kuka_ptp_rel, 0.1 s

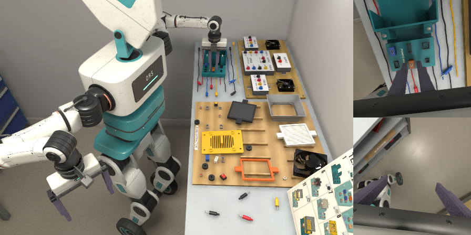R joints 82 112 -54 125 -70 111 -139, 220 -470 229, 0 0 -100, -40 -92 0, 128. L joints 102 128 -100 119 83 -94 -79, 171 562 63, 0 0 -100, 94 34 0, 25. Torso joints 372. Base. Camera 705 -711 993, -39 61 -69, 87 48 -6

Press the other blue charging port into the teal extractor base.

R: PTP_REL {A1 0.00, A2 0.18, A3 -0.28, A4 0.19, A5 -0.11, A6 -0.30, A7 -0.07}
L: PTP_REL {A1 1.60, A2 -1.36, A3 -0.34, A4 2.49, A5 0.25, A6 -1.47, A7 4.42}
SET_torso({t1 1.5})
